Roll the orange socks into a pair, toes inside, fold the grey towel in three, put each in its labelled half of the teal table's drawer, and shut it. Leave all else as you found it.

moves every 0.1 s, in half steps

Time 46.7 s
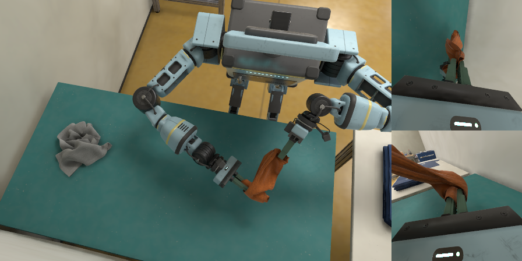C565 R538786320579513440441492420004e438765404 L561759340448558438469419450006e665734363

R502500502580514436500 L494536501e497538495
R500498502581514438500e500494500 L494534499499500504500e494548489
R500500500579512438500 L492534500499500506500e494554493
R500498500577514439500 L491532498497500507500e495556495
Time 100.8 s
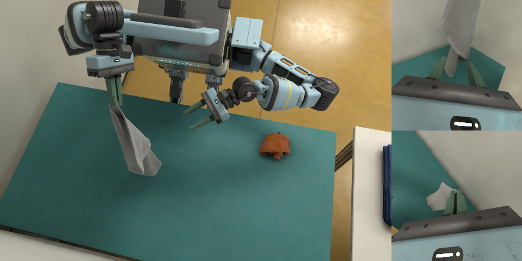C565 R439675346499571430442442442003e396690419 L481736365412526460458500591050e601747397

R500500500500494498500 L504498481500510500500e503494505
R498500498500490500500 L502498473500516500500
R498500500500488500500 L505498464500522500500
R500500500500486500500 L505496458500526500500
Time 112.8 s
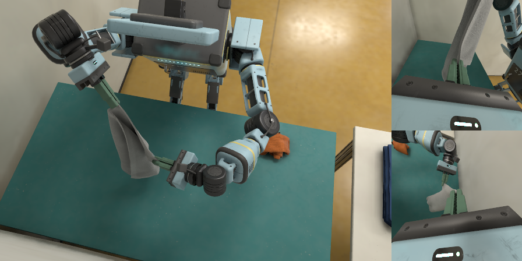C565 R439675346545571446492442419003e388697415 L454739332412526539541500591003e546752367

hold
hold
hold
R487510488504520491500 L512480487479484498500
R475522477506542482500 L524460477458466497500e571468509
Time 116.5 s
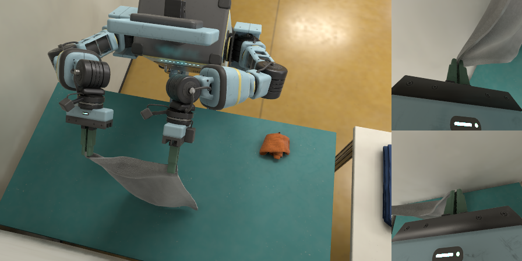C565 R416697321483557420402500521003e380708411 L474696308483557420512582556003e545700382

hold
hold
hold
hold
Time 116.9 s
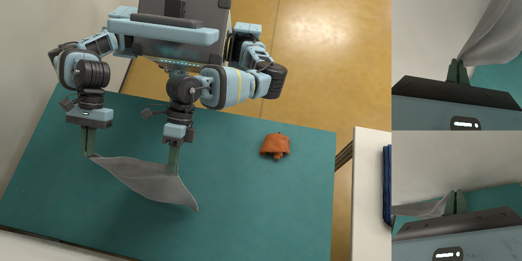C565 R416697321483557420402500521003e380708411 L474696308483557420512582556003e545700382

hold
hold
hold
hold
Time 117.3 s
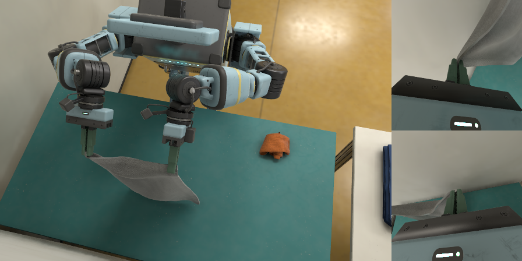C565 R416697321483557420402500521003e380708411 L474696308483557420512582556003e545700382

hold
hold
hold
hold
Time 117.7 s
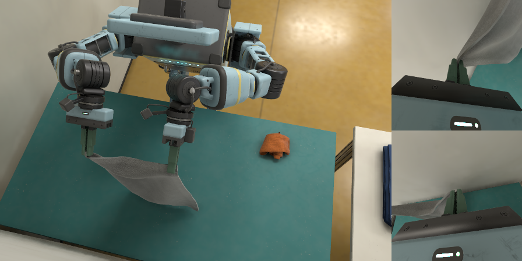C565 R416697321483557420402500521003e380708411 L474696308483557420512582556003e545700382

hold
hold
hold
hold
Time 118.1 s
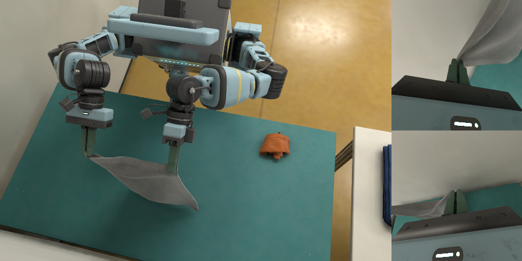C565 R416697321483557420402500521003e380708411 L474696308483557420512582556003e545700382

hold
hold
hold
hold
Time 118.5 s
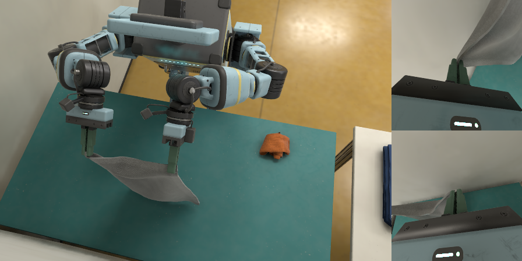C565 R416697321483557420402500521003e380708411 L474696308483557420512582556003e545700382

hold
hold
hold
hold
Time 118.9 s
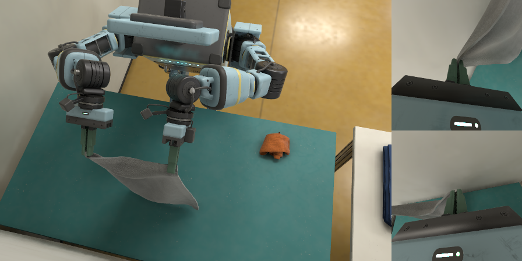C565 R416697321483557420402500521003e380708411 L474696308483557420512582556003e545700382

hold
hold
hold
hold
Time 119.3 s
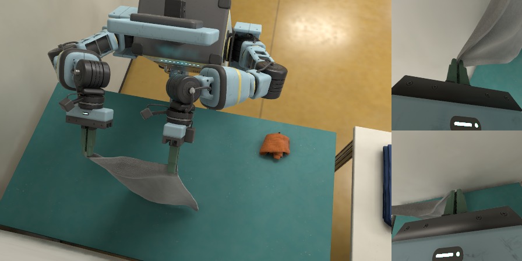C565 R416697321483557420402500521003e380708411 L474696308483557420512582556003e545700382

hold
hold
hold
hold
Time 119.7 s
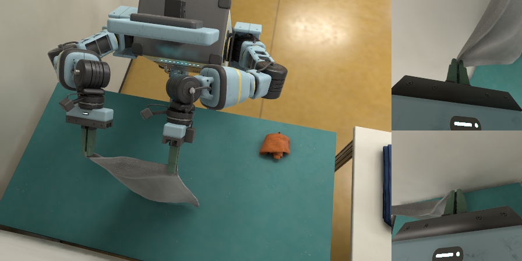C565 R416697321483557420402500521003e380708411 L474696308483557420512582556003e545700382

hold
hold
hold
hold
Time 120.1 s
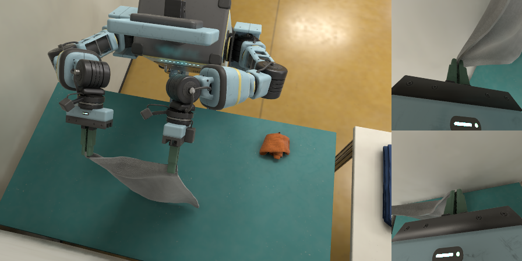C565 R416697321483557420402500521003e380708411 L474696308483557420512582556003e545700382

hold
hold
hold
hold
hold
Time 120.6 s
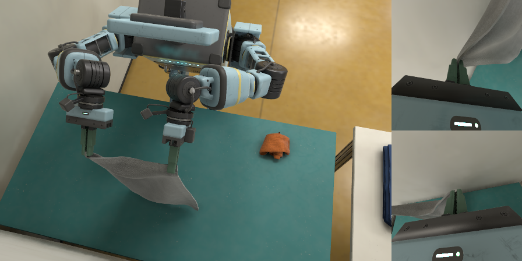C565 R416697321483557420402500521003e380708411 L474696308483557420512582556003e545700382

B499501500
B496505500
B492512500
R505498503500502500500 B487519500
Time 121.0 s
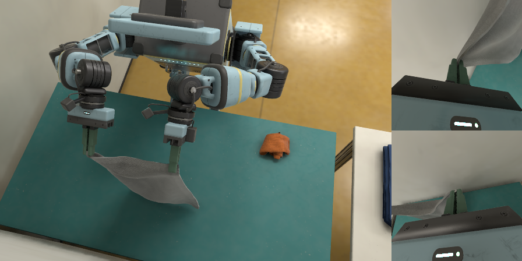C565 R418697321483558420402501521003e383708412 L476696309483557420512582556003e547700383

B482525500
B479529499
R502498502 B477532499
B476534499
